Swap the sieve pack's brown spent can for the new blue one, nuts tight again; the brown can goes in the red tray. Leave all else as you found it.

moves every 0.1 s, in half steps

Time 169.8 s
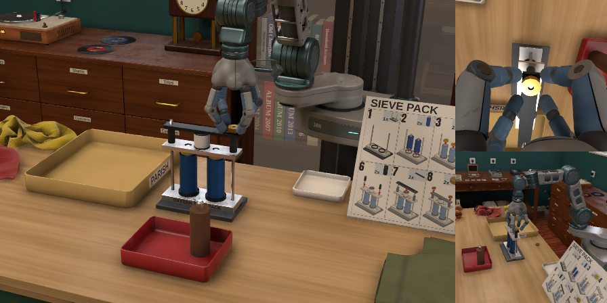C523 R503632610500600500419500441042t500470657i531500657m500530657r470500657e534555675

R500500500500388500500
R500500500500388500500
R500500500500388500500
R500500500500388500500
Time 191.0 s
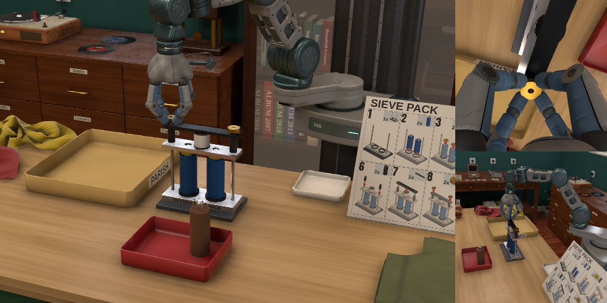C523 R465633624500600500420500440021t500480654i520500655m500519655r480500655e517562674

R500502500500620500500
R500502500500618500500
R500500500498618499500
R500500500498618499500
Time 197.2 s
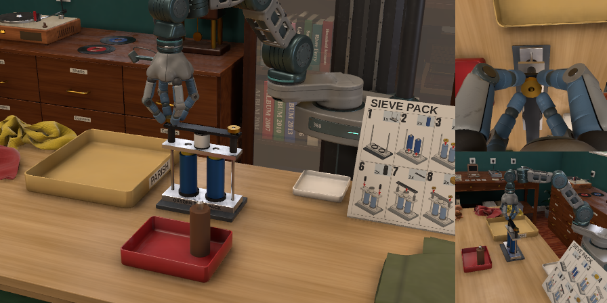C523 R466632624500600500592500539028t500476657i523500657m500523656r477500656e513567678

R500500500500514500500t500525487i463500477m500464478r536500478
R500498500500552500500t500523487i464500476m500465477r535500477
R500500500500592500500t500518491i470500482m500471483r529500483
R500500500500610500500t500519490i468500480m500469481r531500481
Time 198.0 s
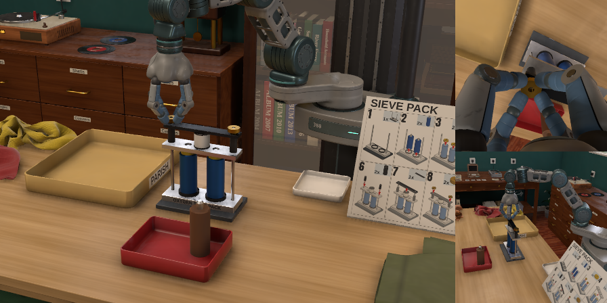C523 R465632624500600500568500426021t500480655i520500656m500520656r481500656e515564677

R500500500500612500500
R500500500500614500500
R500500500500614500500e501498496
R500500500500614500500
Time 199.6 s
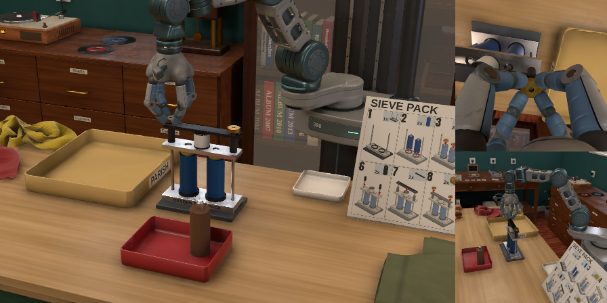C523 R466633625500600500454500589021t500480655i520500656m500520656r480500656e521561669

R498500499499612502500e505500496
R498500499500612500500
R498500499500606500500
R498500499500568500500
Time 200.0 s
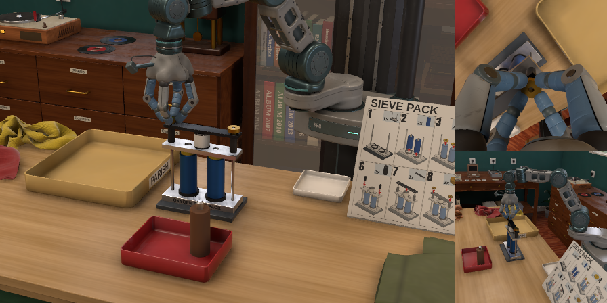C523 R466633624500600500534500594021t500480655i520500656m500520656r480500656e523562668

hold
hold
hold
Rt500513493i477500487m500478487r522500487
R498498499499494502500t500500499i499500500m500500499r499500500
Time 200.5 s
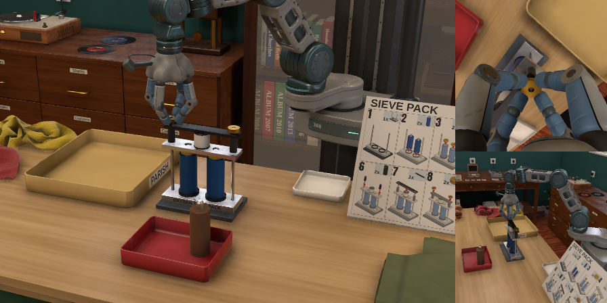C523 R466633624501600500544500590021t500480655i520500656m500520656r480500656e523562668

R498498499499490502500t500498500i502500500m500502500r498500500
R500498500500480500500t500496500i504500500m500504500r496500500
R500496500500444500500t500494501i507500500m500506500r494500500
R500496500500408500500t500492502i508500501m500508501r492500501
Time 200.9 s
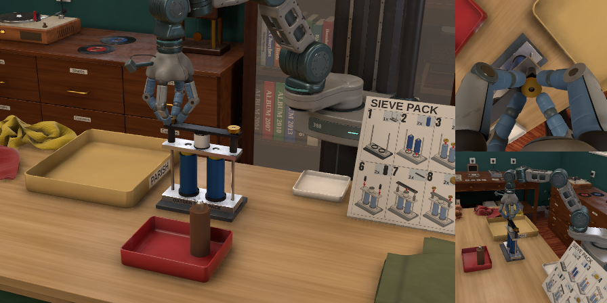C523 R465632624500600500524500597030t500476656i525500656m500524656r476500656e523561668

R500498500500390500500t500495502i506500501m500506501r494500501
R500500500500388500500t500497501
R500500500500388500500
R499500502500388500500
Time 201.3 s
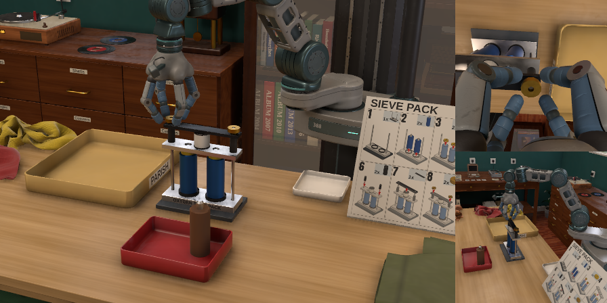C523 R465632624500600500453500588041t500470657i530500657m500530657r470500657e521561670

R499500502500388500500
R500500500500388500500
R500500500500388500500
R500500500500388500500e485504514
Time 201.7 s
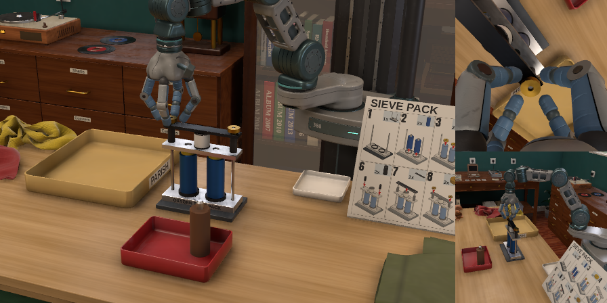C523 R465632624500600500403500524041t500470657i530500657m500530657r470500657e520562672

R500500500500388500500
R500500503500388500500
R501500498500388500500
R501500498500388500500
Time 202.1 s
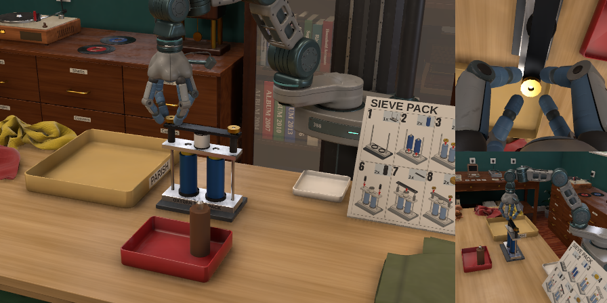C523 R466632624500600500424500435041t500470657i530500657m500530657r470500657e518562675

R500500500500388500500
R500500500500388500500
R500500500502388501500
R500500500502388501500
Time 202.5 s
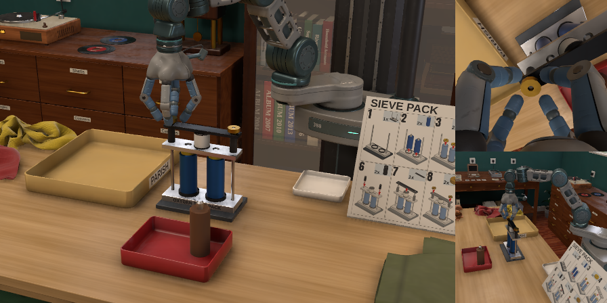C523 R465632624500600500499500400041t500470657i530500657m500530657r470500657e516563676

R500500500500388500500
R500500500500388500500
R500500500500388500500
R500500500500388500500e491510509
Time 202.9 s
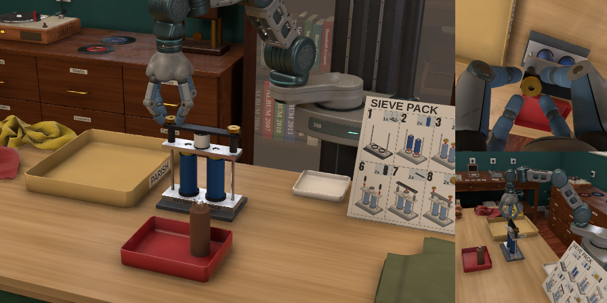C523 R465632624500600500574500433041t500470657i530500657m500530657r470500657e515564677

R500500500500388500500
R499502502500388500500
R500502500500388500500
R503504500500396500500
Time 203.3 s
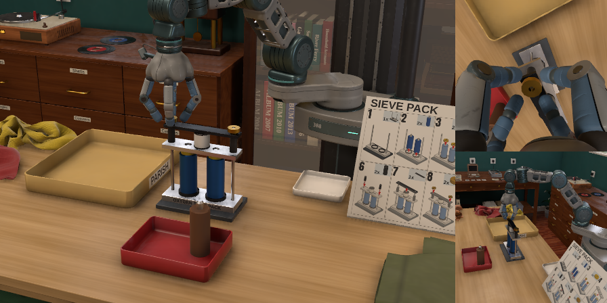C523 R465632624500600500599500511041t500470657i530500657m500530657r470500657e513566678

R500502500499434502500
R500500500499476502500
hold
hold
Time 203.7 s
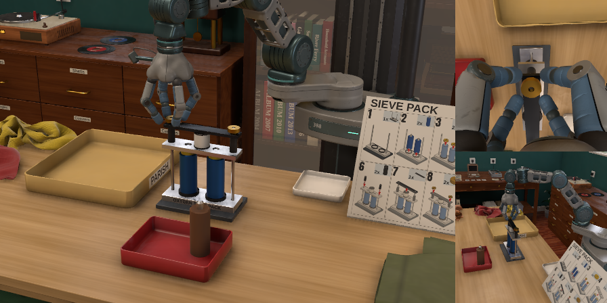C523 R466633624500600500592500540041t500470657i530500657m500530657r470500657e514567679

R500500500500504500500t500505500i495500500m500495500r505500500
Rt500510500m500490500r509500500
R500500500500504500500t500505500i495500500r504500500
R500500500500506500500t500505500i495500500m500496500r504500500
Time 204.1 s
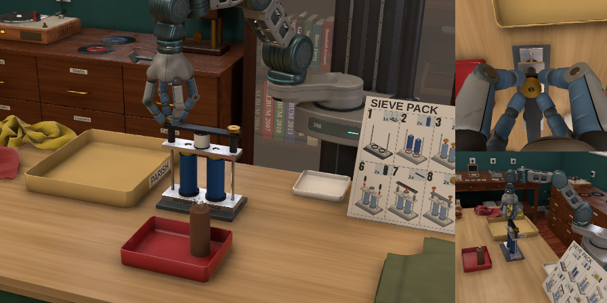C523 R466633624500600500593500538027t500477657i526500657m500523657r476500657e514566679

R500500500500506500500i495500500m500498500r503500500
R500500500500514500500t500504498i494500497m500494497r506500497
R500500500500552500500t500513493i480500490m500478489r520500490
R500500500500590500500t500521487i469500480m500467479r531500480
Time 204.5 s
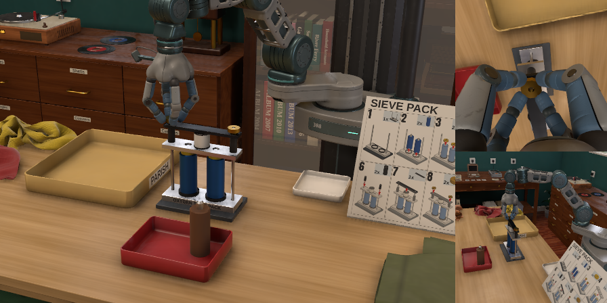C523 R466633624500600500598500519023t500479657i522500656m500521657r479500656e514566678

R500500500500608500500t500520489i471500482m500468480r529500482
R500498500500612500500t500520489i470500481m500468479r529500481
R500498500500612500500t500521488i469500479m500466477r531500480
R500498500500612500500i468500479m500465477r532500479
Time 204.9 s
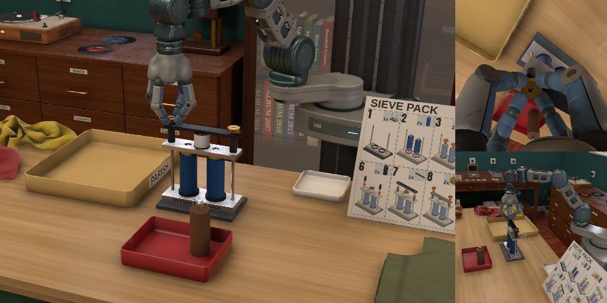C523 R465633624500600500581500441021t500480656i520500656m500520656r480500656e515565677

R500498500500612500500e501498498
R500498500500612500500t500522487m500465476
R500498500500612500500
R500498500500614500500
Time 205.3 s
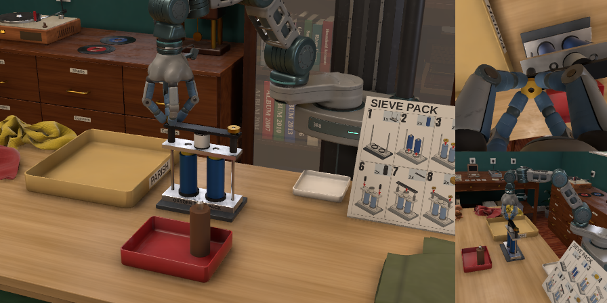C523 R465633624500600500510500400021t500480656i520500656m500520656r480500656e516564676

R500498500500614500500
R500498500500612500500
R500498500500612500500
R500498500500612500500
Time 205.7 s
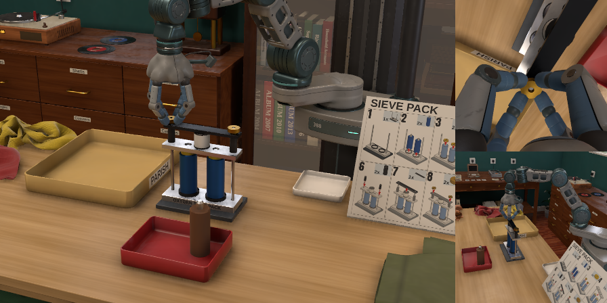C523 R465633625500600500432500427021t500480656i520500656m500520656r480500656e517563675

R500498500500612500500
R500498500500612500500
R500498500500612500500
R500498500500612500500
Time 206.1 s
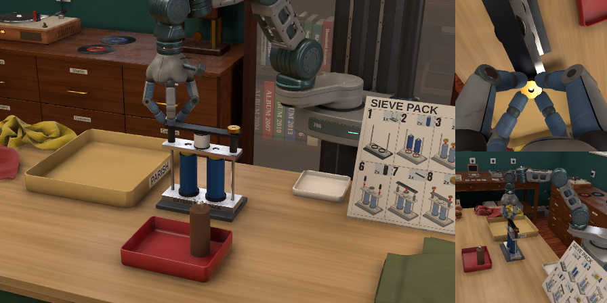C523 R466633625500600500400500503021t500480656i520500656m500520656r480500656e519562672

R500498500500612500500
R500498500500612500500e505498496
R500498500499612502500
R500498500499612502500
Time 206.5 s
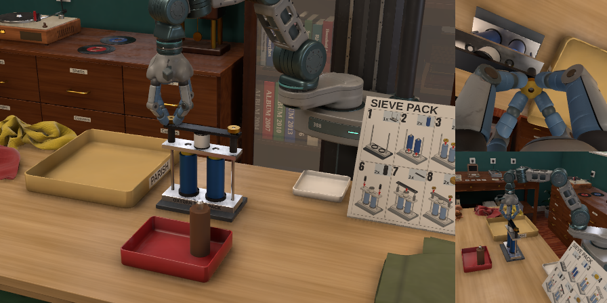C523 R466633625500600500435500576021t500480656i520500656m500520656r480500656e521561671

R498498499500612500500
R498498499500612500500
R500498500500614500500
R500498500500606500500
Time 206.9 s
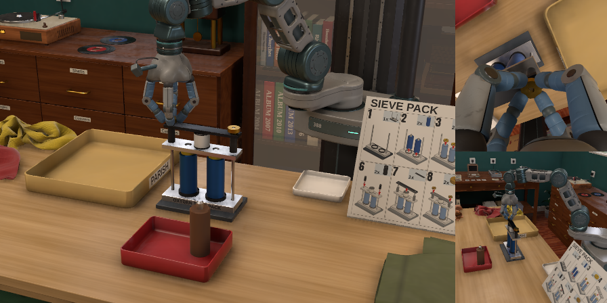C523 R466633624500600500515500599021t500480656i520500656m500520656r480500656e522561668

R500498500500566500500
hold
hold
hold
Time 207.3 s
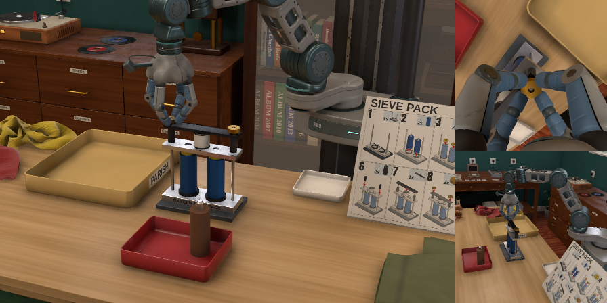C523 R466633624500600500542500591021t500480656i520500656m500520656r480500656e523562667

hold
hold
R500496500
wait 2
Rt500511495i483500491m500480490r517500491
R500496500499496502500t500499500i501500500m500499500r501500500
R500496500499490502500t500498500i502500500m500502500r498500500
R500494500500480500500t500496500i504500500m500504500r496500500
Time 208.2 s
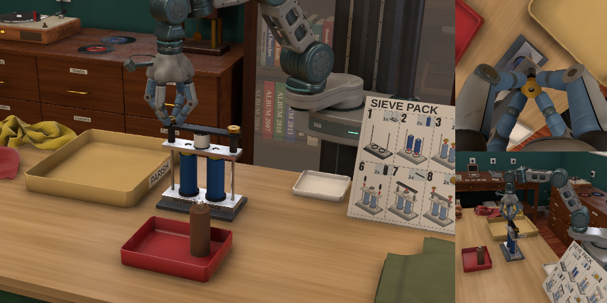C523 R466633624500600500539500592025t500478656i523500656m500522657r478500656e523561668

R500494500500446500500t500494500i506500500m500507499r493500500
R500496500500410500500t500493501i507500501m500508500r492500501
R499500502500394500500m500506500r494500501
R500502500500390500500t500497501e485502514
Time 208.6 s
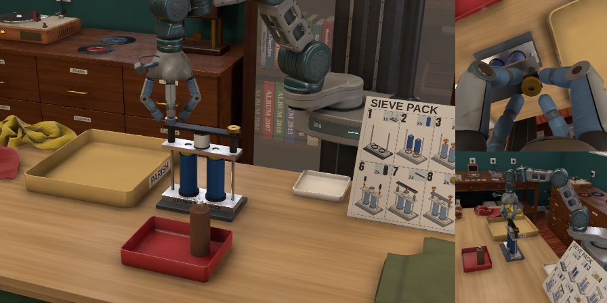C523 R465632624500600500482500598039t500471657i529500657m500530657r471500657e522561669

R500500500500388500500
R499498502500388500500
R500500500500388500500
R500502500500390500500
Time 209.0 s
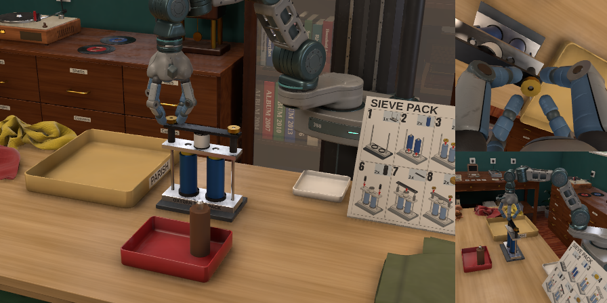C523 R465632624500600500415500552041t500470657i530500657m500530657r470500657e520561672

R500500500500390500500
R500498500500390500500
R500500500500388500500
R502500501500388500500
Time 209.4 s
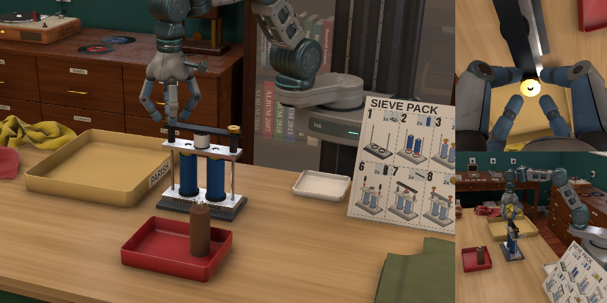C523 R465632624500600499404500472041t500470657i530500657m500531657r470500657e518562674

R502500501500390500500
R500500500502390501500
R500500500502390501500e489508509
R500500500500390500500
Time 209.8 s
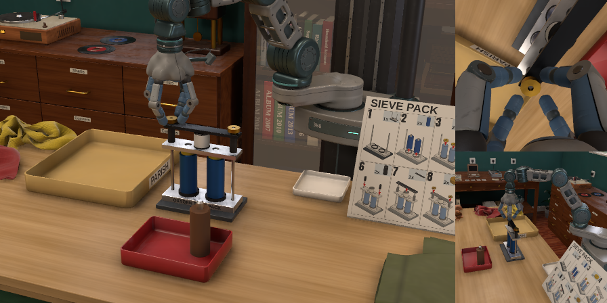C523 R466632624500600500456500410041t500470657i530500657m500531657r470500657e517563675

R499500502500390500500
R500500500500388500500
R501500498500388500500
R500500500500390500500
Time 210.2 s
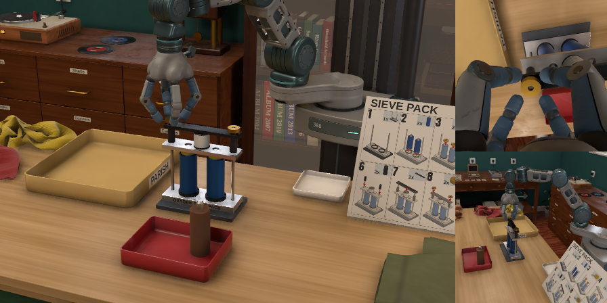C523 R466632624500600500538500407041t500470657i530500657m500531657r470500657e515564677

R500500500500390500500
R500500500500390500500
R500500500500390500500
R500502500500390500500
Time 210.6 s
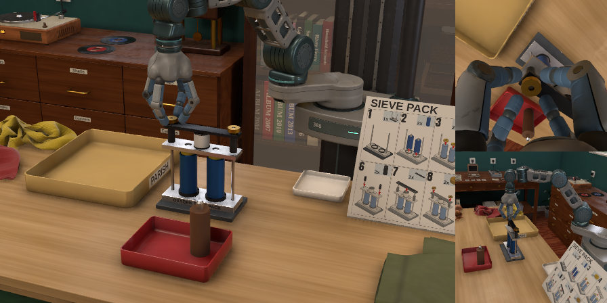C523 R465632624501600500590499456041t500470657i530500657m500531657r470500657e514566678

R500504500499388502500
R500504500499396502500
R500502500500436500500
R500500500500478500500
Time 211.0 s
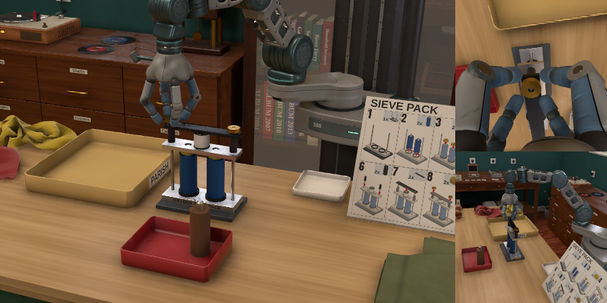C523 R465633624500600500594500533041t500470657i530500657m500531657r470500657e513567679

hold
hold
R500500500500502500500t500505500i496500500m500495500r505500500
R500500500500504500500m500490500r509500500
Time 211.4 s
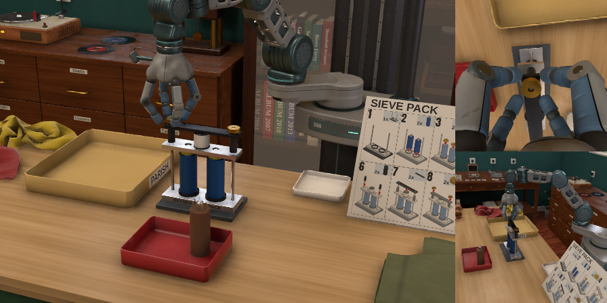C523 R465633624500600500594500534040t500471657i529500657m500530657r471500657e513567679

R500500500500504500500t500505500i495500500r504500500
R500500500500504500500t500505500i495500500m500496500r504500500
R500500500500506500500t500505500i496500500m500497500r503500500
R500500500500514500500i495500500m500501500
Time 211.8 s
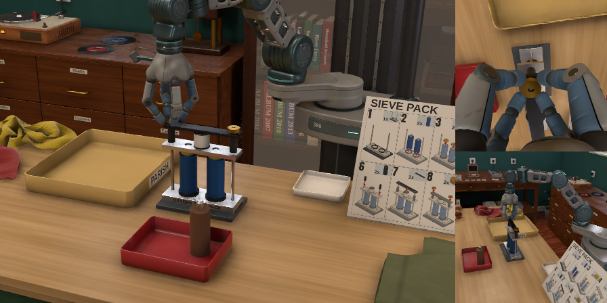C523 R465633625500600500595500532027t500477657i524500657m500523657r476500657e513566679

R500500500500550500500t500506497i491500496m500489496r510500496
R500500500500590500500t500514492i479500488m500477487r522500488
R500500500500608500500t500517490i474500484m500471483r526500484e502498497
R500500500500610500500t500515492i478500487m500475486r523500487
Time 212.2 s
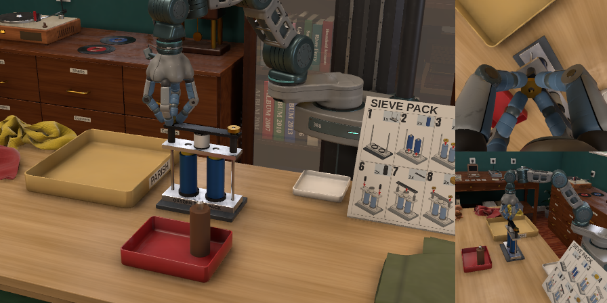C523 R465633624500600500597500475022t500480656i521500656m500521656r480500656e514566678

R500498500500610500500t500516491i475500485m500472484r526500485
R500498500500610500500t500518490i472500483m500469481r529500482
R500498500500610500500t500519489i472500482m500469480r529500481
R500498500500612500500i471500482m500468480r530500481
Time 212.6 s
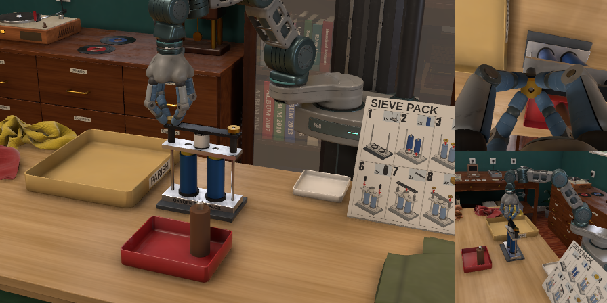C523 R466633624500600500547500412021t500480656i520500656m500520656r480500656e515564677

R500498500500612500500i471500481m500468479
R500498500500610500500i470500481r530500480
R500498500501610498500t500520489m500467479r531500480e501498496
R500498500501610498500i470500480m500467478
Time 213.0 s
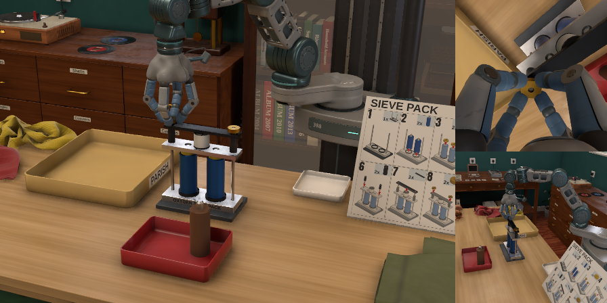C523 R466633624500600500466500406021t500480656i520500656m500520656r480500656e516563676

R500498500500610500500
R500498500500610500500
R500498500500610500500
R500498500500610500500
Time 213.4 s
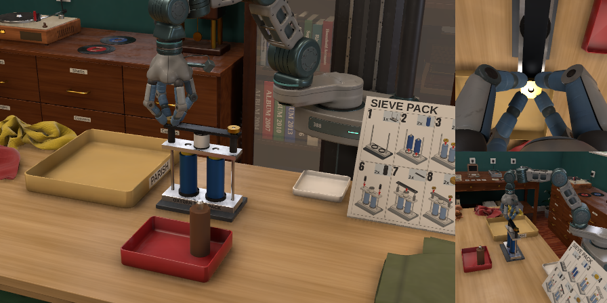C523 R466633624500600500412500452021t500480656i520500656m500520656r480500656e518562674

R500498500500612500500
R500498500500612500500
R500498500500610500500
R500498500500610500500e505500496
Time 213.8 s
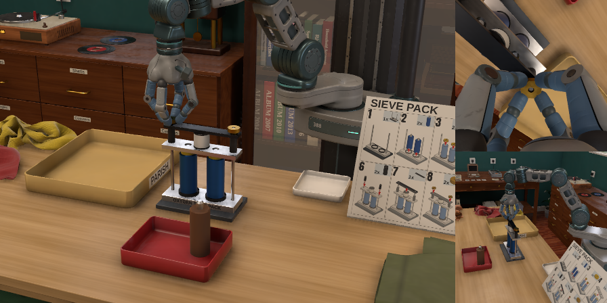C523 R466633624500600500409500542021t500480656i520500656m500520656r480500656e520561672

R500498500500610500500
R500498500500610500500
R500498500499610502500
R500498500499610502500
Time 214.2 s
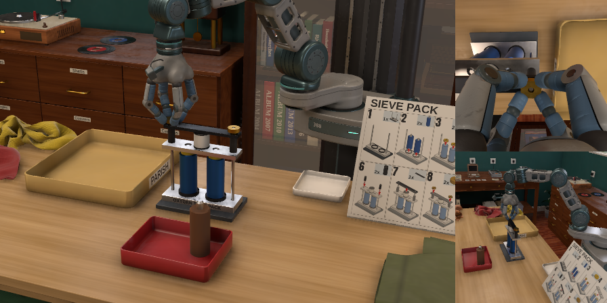C523 R466633624500600500470500595021t500480656i520500656m500520656r480500656e521561670

R500498500500610500500
R500498500500604500500
R500498500500564500500
R500498500500522500500
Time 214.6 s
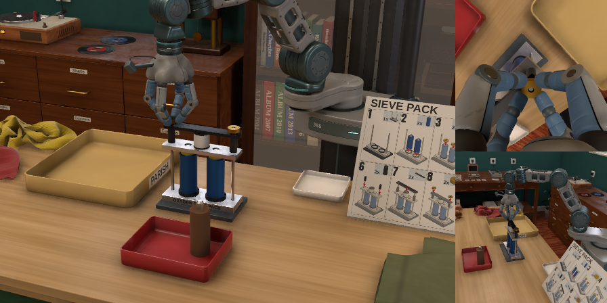C523 R466633624500600500537500593021t500480656i520500656m500520656r480500656e523561668

Rt500517490i473500483m500469480r528500482
Rt500513493i480500488m500476486r522500487
hold
Rt500512495i481500490m500478488r520500489
Rt500505498i491500496m500490495r509500496
R500498500500498500500t500499500i501500500m500501500r499500500
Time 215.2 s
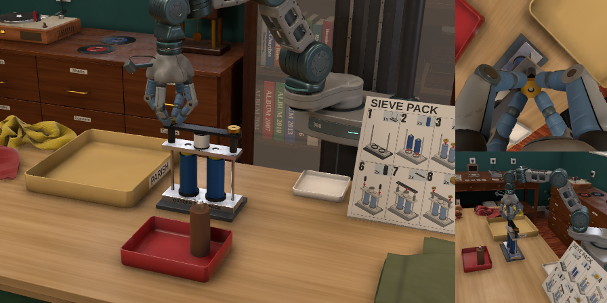C523 R466633624500600500538500592023t500479656i521500656m500521657r479500656e523562668

R500498500500492500500t500498500i502500500m500503500r498500500
R500496500500486500500t500496500i504500500m500504500r496500500
R500496500500458500500t500493500i507500500m500507500r493500500
R500496500500420500500i507500501r493500501
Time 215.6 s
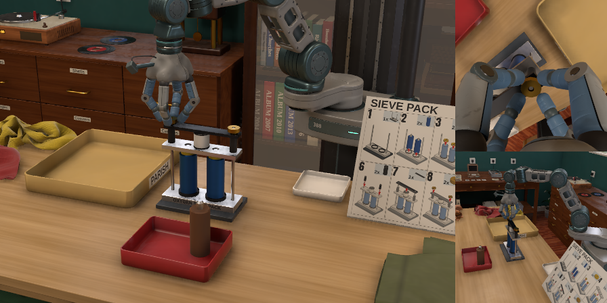C523 R466633624500600500515500599034t500473656i526500656m500526657r474500657e522561668

R500498500500396500500t500495501m500505501
R500500500500390500500
R502500501500388500500e489500516
R500500500500388500500m500501500
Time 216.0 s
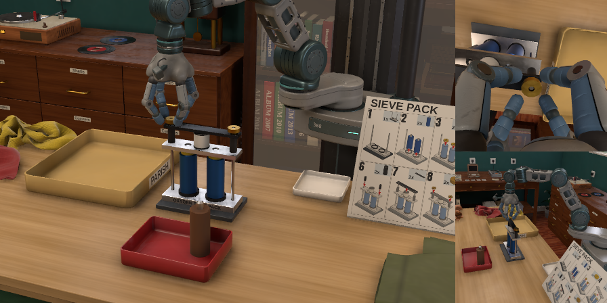C523 R466632624500600500437500578041t500470657i530500657m500530658r470500657e521561671

R499500502498390499500
R500500500498390499500
R500500500500390500500
R500500500500390500500
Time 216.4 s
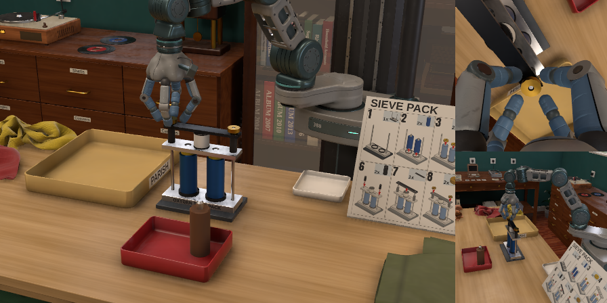C523 R465632625500600500400500506041t500470657i530500657m500530657r470500657e519562673

R500500500500390500500
R500500500500390500500
R500500500500388500500
R500500500500388500500
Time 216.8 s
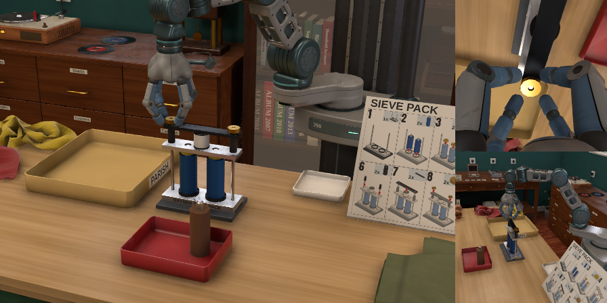C523 R465632624500600500429500430041t500470657i530500657m500530657r470500657e517562675

R500500500500390500500
R502500501500390500500
R500500500502390501500
R500498500502390501500e491510509
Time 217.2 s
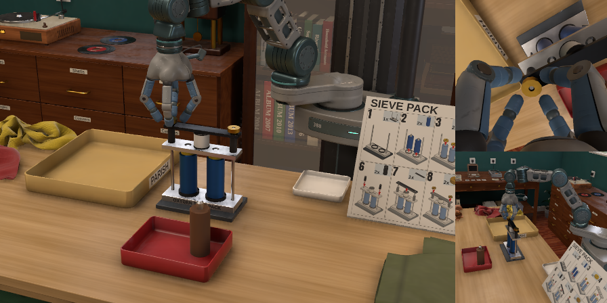C523 R465632624500600500504500400041t500470657i530500657m500530657r470500657e516563676

R501500498500390500500
R499500502500390500500
R500500500500390500500
R501500498500390500500
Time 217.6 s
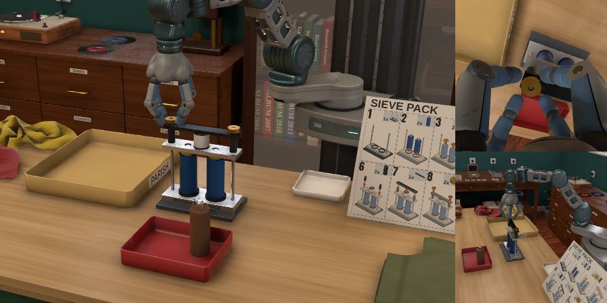C523 R466632624500600500576500436041t500470657i530500657m500530657r470500657e514565678

R500502500500390500500
R500502500500388500500
R500502500500388500500
R500502500500392500500
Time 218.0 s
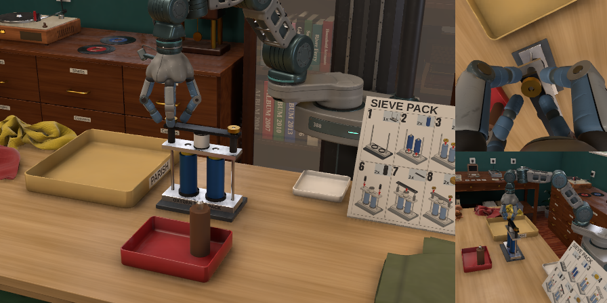C523 R465633624500600500599500514041t500470657i530500657m500530657r470500657e513566678

R500502500500424500500
R500502500499468502500
hold
R500498500500500500500
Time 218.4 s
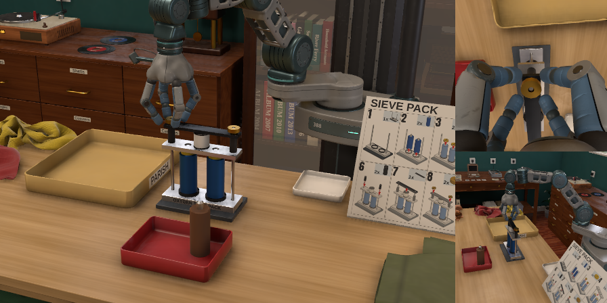C523 R466633625500600500593500537041t500470657i530500657m500530657r470500657e513567679

R500500500
hold
hold
R500498500500502500500t500508500i492500500m500492500r505500500
